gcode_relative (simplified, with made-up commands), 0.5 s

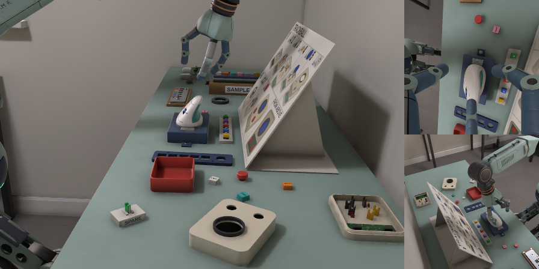R 506 235 159, -34 10 -94, 91 -22 -35, 72, tips 0 -47 147, 37 21 147, -37 21 147. Base. Camera 723 -798 375, -19 92 -35, 98 21 2

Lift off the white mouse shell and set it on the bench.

G91 G1 X2.8 Y2.5 Z-1.9 A-0.4 B0.7 C-1.6 S65.6
M100 (thumb) 0.0 8.0 -0.2
M100 (index) -0.2 -0.3 0.0
M100 (middle) 0.2 -0.3 0.0
